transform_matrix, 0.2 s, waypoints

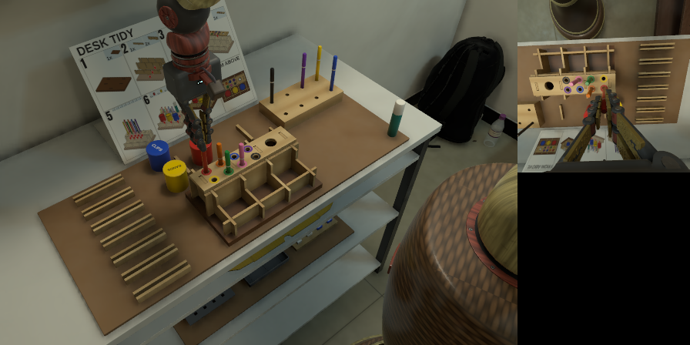R 626 9 983, 0 0 -100, 37 93 0, 7. Base. Camera 182 521 1604, 35 -58 -74, -86 -51 -1
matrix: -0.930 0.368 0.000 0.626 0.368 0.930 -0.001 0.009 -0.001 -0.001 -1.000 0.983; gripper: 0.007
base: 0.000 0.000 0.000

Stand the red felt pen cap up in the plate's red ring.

matrix: -0.930 0.368 -0.001 0.626 0.368 0.930 -0.001 0.009 0.000 -0.002 -1.000 0.957; gripper: 0.000
